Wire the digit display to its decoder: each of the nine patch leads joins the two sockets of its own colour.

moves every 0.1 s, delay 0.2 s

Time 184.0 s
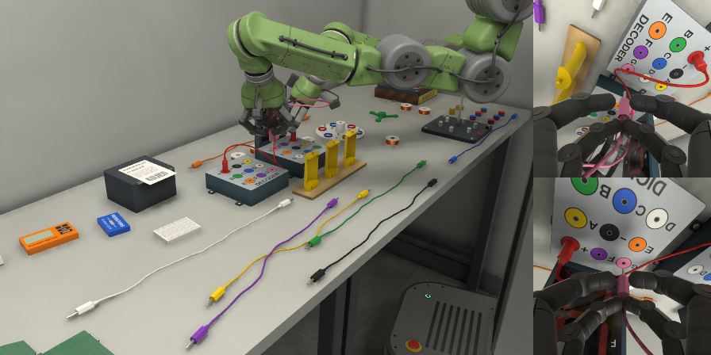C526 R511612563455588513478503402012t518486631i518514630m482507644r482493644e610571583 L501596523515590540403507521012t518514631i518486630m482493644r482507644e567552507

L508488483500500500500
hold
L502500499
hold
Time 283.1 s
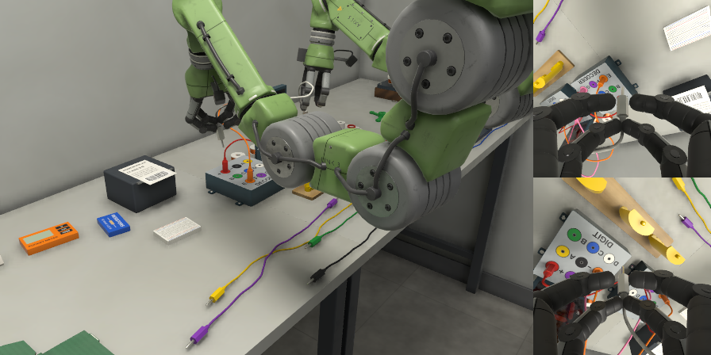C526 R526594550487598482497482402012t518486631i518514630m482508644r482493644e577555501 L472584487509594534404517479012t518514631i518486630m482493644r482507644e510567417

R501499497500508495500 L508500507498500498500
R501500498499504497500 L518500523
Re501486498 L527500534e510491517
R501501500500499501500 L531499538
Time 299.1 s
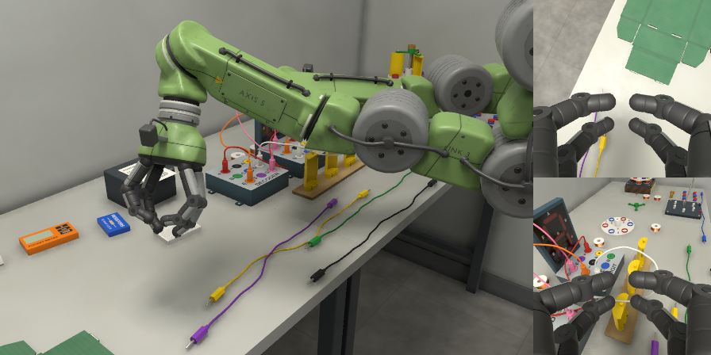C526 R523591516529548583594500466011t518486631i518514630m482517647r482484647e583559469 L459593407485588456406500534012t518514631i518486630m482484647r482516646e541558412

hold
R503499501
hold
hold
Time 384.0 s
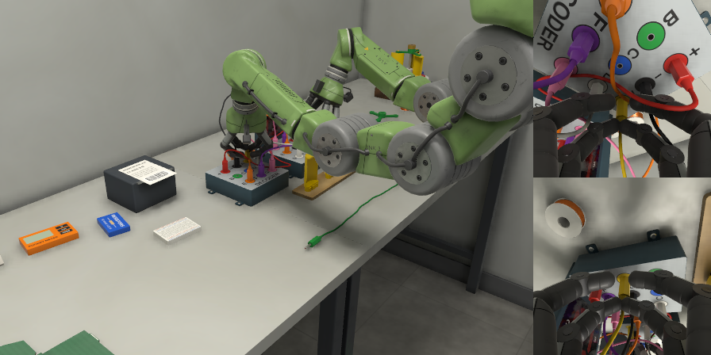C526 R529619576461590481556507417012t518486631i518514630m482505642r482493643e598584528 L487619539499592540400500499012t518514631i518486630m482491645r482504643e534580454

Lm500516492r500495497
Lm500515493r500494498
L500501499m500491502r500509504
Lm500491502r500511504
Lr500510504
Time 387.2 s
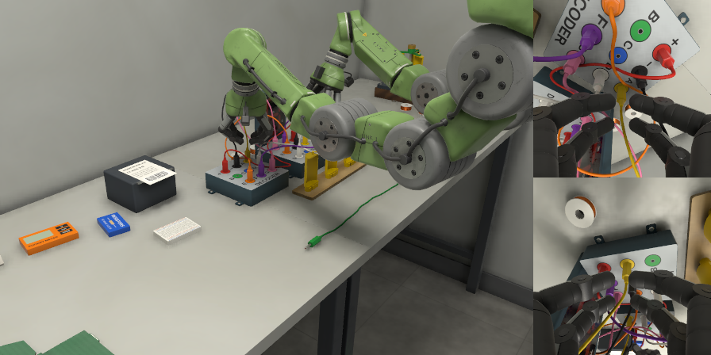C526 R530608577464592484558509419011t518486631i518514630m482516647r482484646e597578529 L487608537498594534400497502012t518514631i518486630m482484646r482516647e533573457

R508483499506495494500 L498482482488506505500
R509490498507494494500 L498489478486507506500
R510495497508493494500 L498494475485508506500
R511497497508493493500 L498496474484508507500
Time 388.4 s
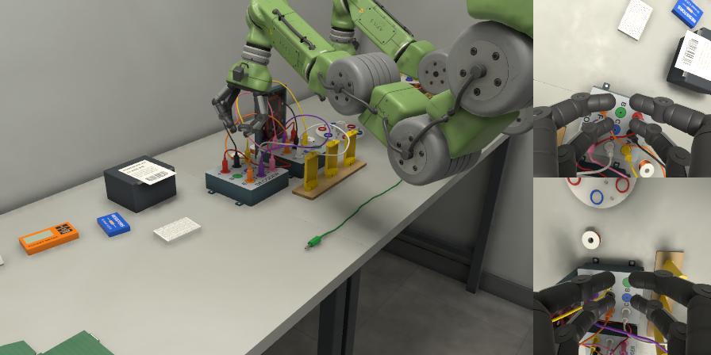C526 R543595577492599509580512442011t518486631i518514630m482516647r482484646e597565521 L483594509472594480410482541012t518514631i518486630m482484646r482516647e539555458

R511497496509494494500 L499499475485507507500e509509495
R510497496508494493500 L499499475484508507500e510511494
R510497496508493493500 L499498476484508507500e510513493
R510498496508493493500 L499499476485508507500e510515492
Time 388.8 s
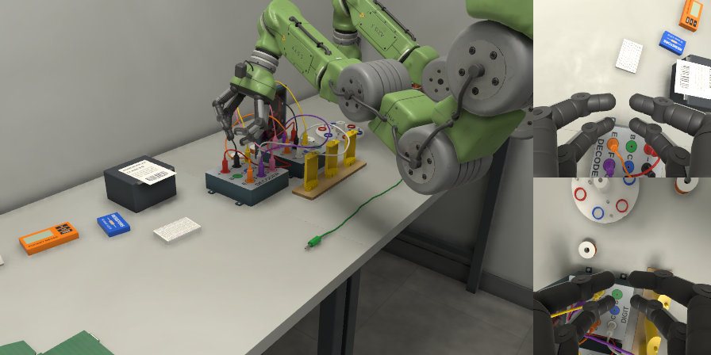C526 R548594577501598522588510453011t518486631i518514630m482516647r482484646e598567515 L481593497458582462419485556012t518514631i518486630m482484646r482516647e545559454

R510498497508494493500 L499499476485508507500e510515489
R510497497508494493500 L499498476484507507500
R510498496508493493500 L499499475484507507500
R510498496508493493500e504513491 L499500475485508507500e506507492
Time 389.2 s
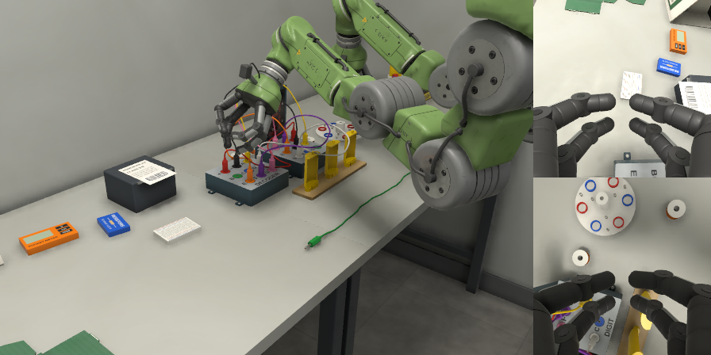C526 R552593576508594534593505463011t518486631i518514630m482516647r482484646e601569509 L480592487444567451428490569012t518514631i518486630m482484646r482516647e550565449

R510498496507494494500 L500500477486507507500
R506498498504497496500 L501499486491505505500
R502498499 L500499495
R500500499 L500500499
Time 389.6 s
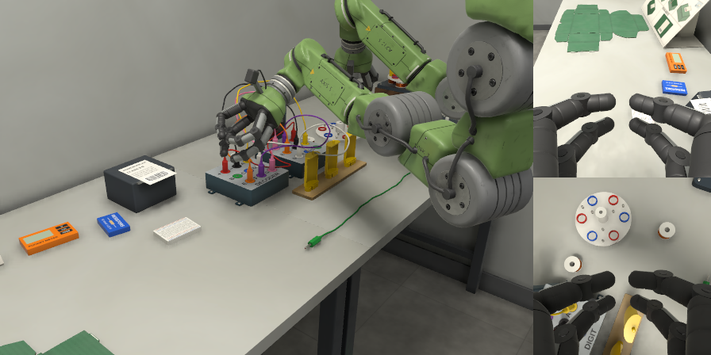C526 R556593575512589544596501472011t518486631i518514630m482516647r482484646e602573506 L479592478434551445436498576012t518514631i518486630m482484646r482516647e554568443

R500501499500500500500
hold
hold
hold
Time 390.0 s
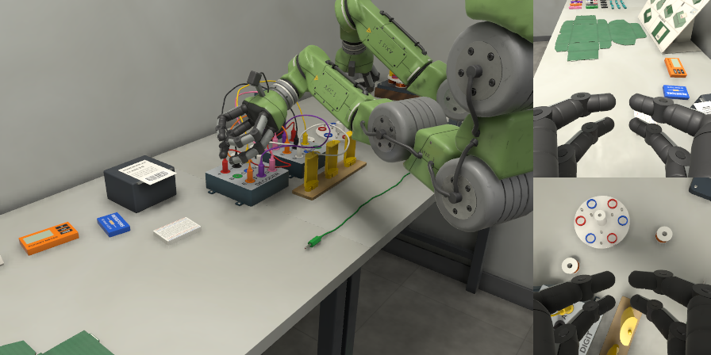C526 R557593575513588545596499472011t518486631i518514630m482516647r482484646e603573505 L479592477432549445437500578012t518514631i518486630m482484646r482516647e555569442

hold
L501500499
Le498508503
R501499499 Le498508503
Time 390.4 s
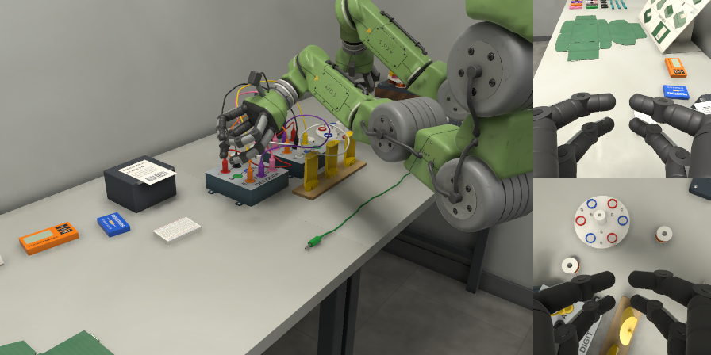C526 R557592575513588545596500472011t518486631i518514630m482516647r482484646e603573505 L479591477432549445437500578012t518514631i518486630m482484646r482516647e555569442

hold
hold
R501497498 L501497498
R501491499e499495501 L501490498e499494501
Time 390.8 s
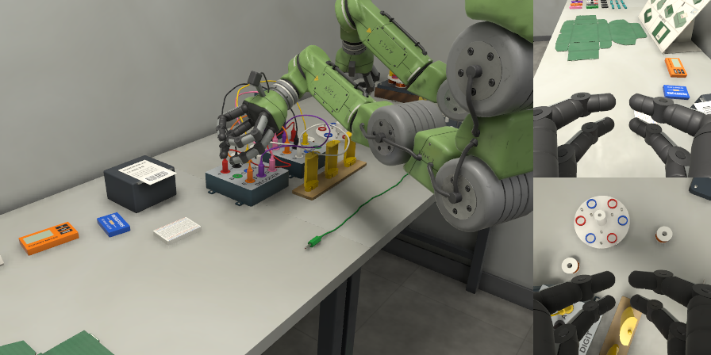C526 R557592575513588545596500472011t518486631i518514630m482516647r482484646e603573505 L479591477432549445437500577012t518514631i518486630m482484646r482516647e555570442

R501482499e498488502 L501482499e499488502
R501482499e498485501 L500482499e499485502
R500485499e499486501 L501485499e499485501
R500486499e499487500 L501486499e499486501
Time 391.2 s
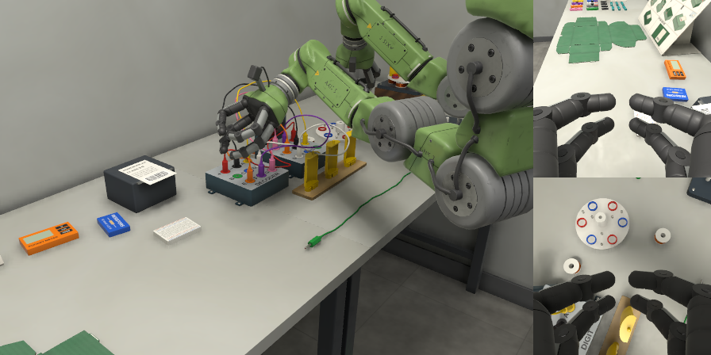C526 R557587575513588545596500472011t518486631i518514630m482516647r482484646e602569506 L479586477432549445437500578012t518514631i518486630m482484646r482516647e555566442

R500485499e500486500 L500486499e499487501
R501486499e500487500 L500486499e499487501
R501490499e500491500 L501491499e499489501
Re500496499 Le500494501
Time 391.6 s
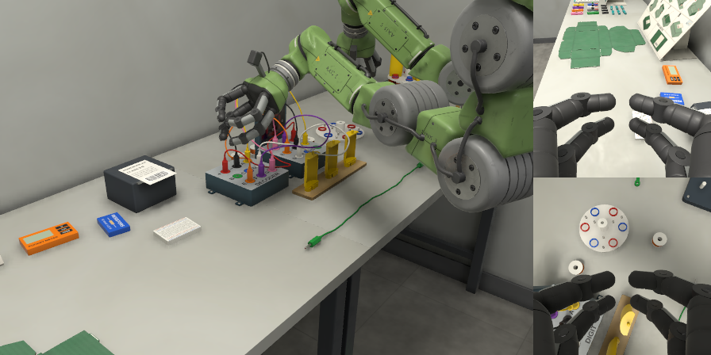C526 R557582575513588545596500472011t518486631i518514630m482516647r482484646e602564506 L479581477432549445437500578012t518514631i518486630m482484646r482516647e555562442

hold
R500500499
Re500500500 Le499500501
hold
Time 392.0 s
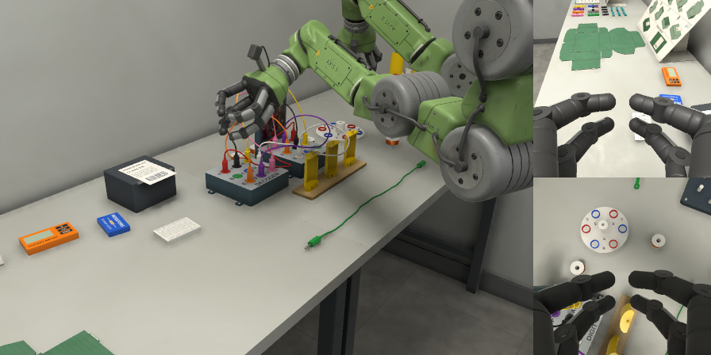C526 R557580575513588545596500472011t518486631i518514630m482516647r482484646e602561506 L479579477432549445437500578012t518514631i518486630m482484646r482516647e555559442

hold
hold
B499498500
B498493500
B496487499
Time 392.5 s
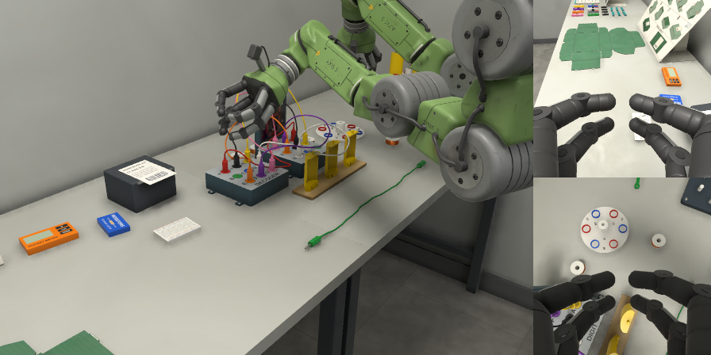C526 R557580575513588545596500472011t518486631i518514630m482516647r482484646e603561506 L479579477432549445437500578012t518514631i518486630m482484646r482516647e555559442

B494481499
B492475498
B491469498
B489464498
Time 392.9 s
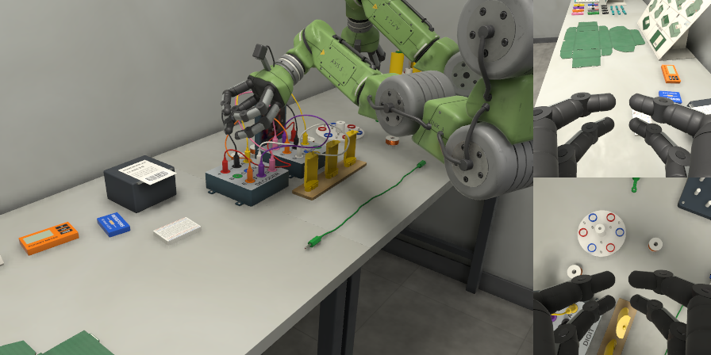C526 R561580578514588545596499472011t518486631i518514630m482516647r482484646e607561509 L483579480432549445437500578012t518514631i518486630m482484646r482516647e559559445

B488459498
B486454497
B485450497
L502498500 B484447497
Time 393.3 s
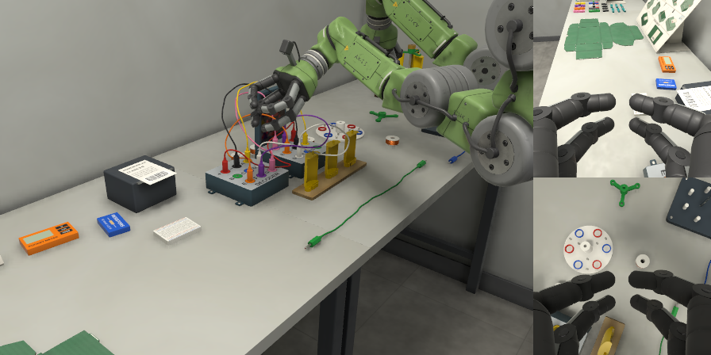C526 R575580588514588545596500471011t518486631i518514630m482516647r482484646e620561518 L496579490432549446438500578012t518514631i518486630m482484646r482516647e572559455

B483443497
B482440496
B481438496
B480436496
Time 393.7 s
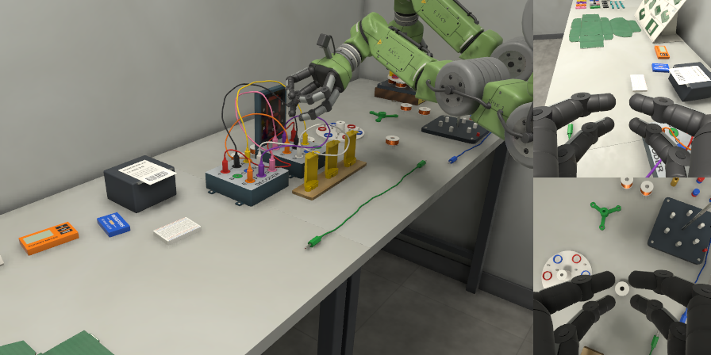C526 R596580603514588545596500471011t518486631i518514630m482516647r482484646e641561532 L517579505431549446438500579012t518514631i518486630m482484646r482516647e592558470

B480435496
B480435496
B480434496
B480435496
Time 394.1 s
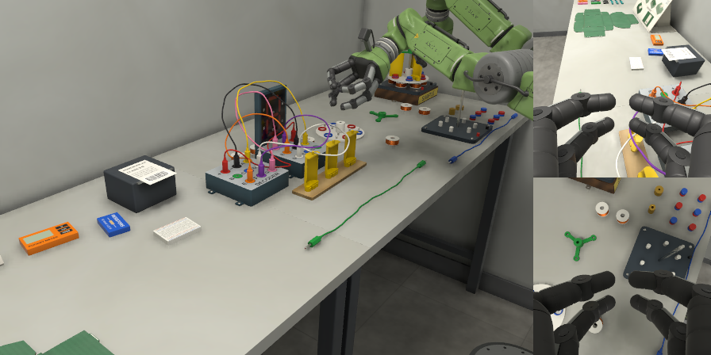C526 R622580620515588545595500469011t518486631i518514630m482516647r482484646e665561549 L541579524431549447439500579012t518514631i518486630m482484646r482516647e616558487

B481436496
B481438496
B482439497
L500500498 B483443497
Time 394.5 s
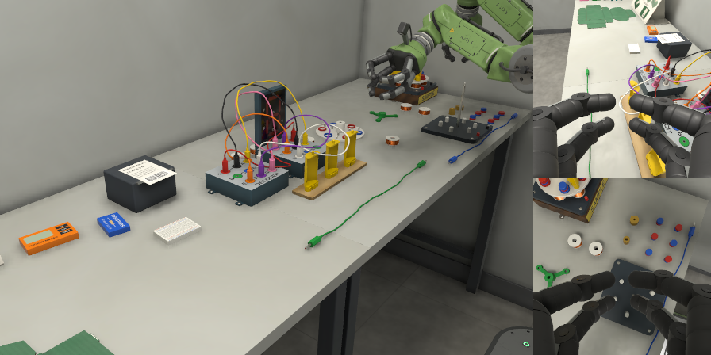C526 R651580640515588544595500468011t518486631i518514630m482516647r482484646e697561570 L569579545430549448440500580012t518514631i518486630m482484646r482516647e646558509

B484446497
B484450497
B486454497
B488459497
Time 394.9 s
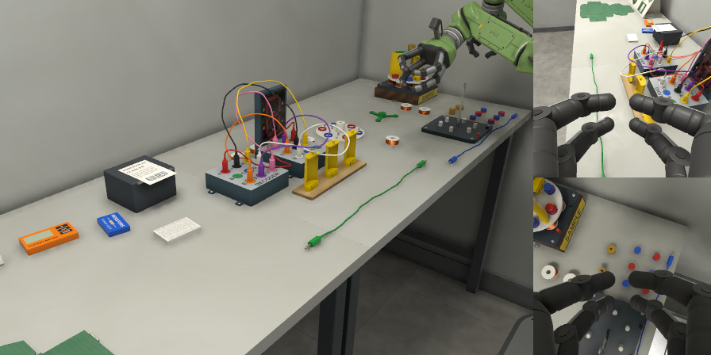C526 R672580653516588544594500467011t518486631i518514630m482516647r482484646e713561581 L589579559429548449441500581012t518514631i518486630m482484646r482516647e663559520

B489464498
R499499498 B490469499
B492475499
B494480499
